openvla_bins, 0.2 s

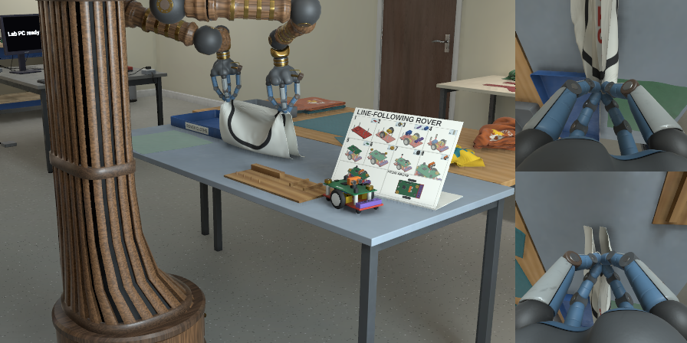R 112 -256 2670, 10 94 34, -99 6 11, 6, tips 0 -13 179, 11 0 178, -1 13 177, -11 3 177. L -132 -332 2949, 10 93 34, -8 35 -93, 4, tips 0 13 179, 13 0 178, 0 -11 178, -10 -2 178. Base. Camera 1467, -1 -96 -27

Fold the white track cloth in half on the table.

116 139 120 131 129 125 1 128 128 128 128 128 128 128 128 128 128 128 128 115 139 120 131 129 125 0 128 128 128 128 128 128 128 128 128 128 128 128 128 128 128
